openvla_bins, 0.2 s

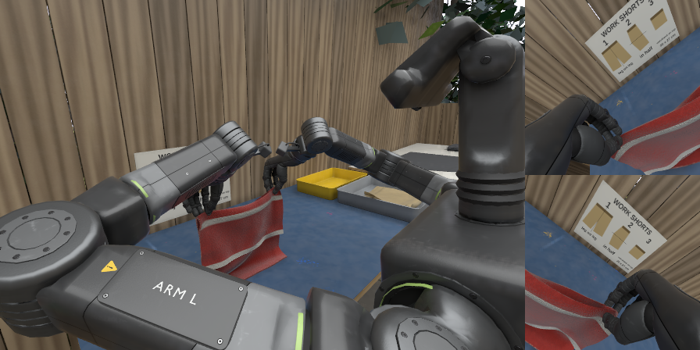R 34 45 787, -10 91 40, -67 -36 65, 6, tips 16 40 122, 21 61 126, 4 60 126, -13 53 121, -28 55 109. L -135 84 629, -11 91 40, 67 36 -65, 0, tips 18 -43 122, 22 -58 126, 4 -56 126, -13 -49 122, -28 -51 109. Base. Camera 491, -3 -97 -26

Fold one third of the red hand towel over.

122 116 131 130 127 132 0 128 128 128 128 128 128 128 128 128 128 128 128 128 128 128 122 114 130 130 127 130 0 128 128 128 128 128 128 128 128 128 128 128 128 128 128 128 128 128 128
